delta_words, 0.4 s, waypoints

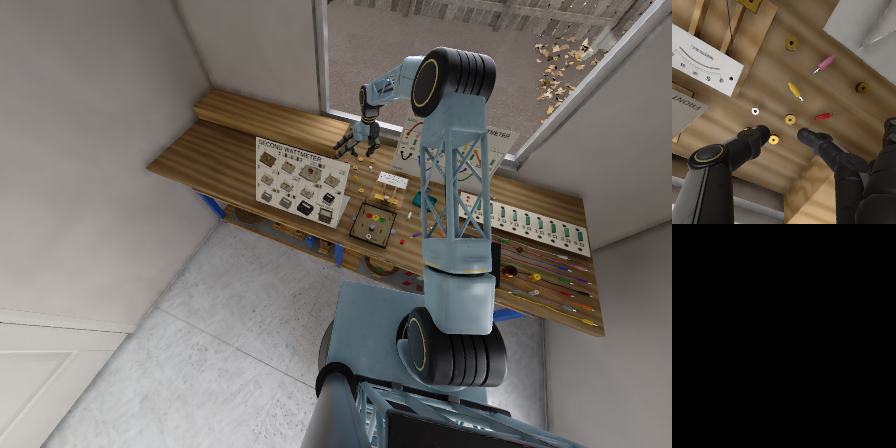R 126 773 831, -4 100 -1, -99 -4 -9, 36, tips 0 -31 176, 30 125 157, 0 28 178, -30 125 157. Base. Camera 1662, 0 87 49, 100 0 0

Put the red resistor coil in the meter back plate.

R left 76 down 62 away 56 ccw 5 tipleft 1 open 1t500500500i500500500m500500501r500500500 B500500500
